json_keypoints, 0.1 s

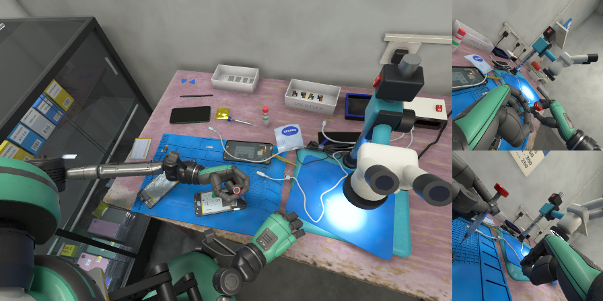R 495 46 50, 61 10 -79, 76 24 61, 0, tips 13 40 123, 21 48 125, 4 50 125, -12 51 122, -28 53 109. L 421 143 94, 14 -98 -12, -99 -14 1, 0, tips 17 -38 105, 19 -55 107, 7 -45 63, -10 -43 56, -22 -41 51. Camera 362 -77 694, 13 52 -84, 88 -45 -15
{"right": {"points": [422.1, 34.5, 144.5, 487.1, 43.9, 43.7, 502.3, 48.7, 55.9], "thumb": [13.1, 39.6, 123.1], "index": [21.1, 48.4, 124.9], "middle": [4.2, 49.6, 125.0], "ring": [-12.3, 51.0, 121.8], "little": [-27.8, 52.8, 109.2]}, "left": {"points": [404.6, 260.8, 109.2, 411.4, 141.5, 94.3, 431.2, 144.4, 94.2], "thumb": [16.7, -38.3, 105.1], "index": [19.4, -54.5, 107.5], "middle": [6.8, -45.3, 62.8], "ring": [-10.4, -42.9, 56.3], "little": [-21.8, -41.3, 51.1]}}

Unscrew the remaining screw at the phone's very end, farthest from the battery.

{"right": {"points": [422.0, 34.5, 144.3, 487.0, 44.0, 43.3, 502.2, 48.8, 55.6], "thumb": [14.7, 42.4, 122.7], "index": [22.1, 50.5, 125.0], "middle": [4.3, 49.6, 124.6], "ring": [-12.3, 50.9, 121.8], "little": [-27.7, 53.4, 109.2]}, "left": {"points": [421.1, 261.1, 109.9, 409.1, 142.3, 94.0, 429.1, 142.0, 93.8], "thumb": [19.9, -53.2, 96.7], "index": [22.2, -39.7, 97.5], "middle": [6.8, -44.9, 63.2], "ring": [-10.6, -42.6, 56.3], "little": [-21.2, -41.0, 51.7]}}
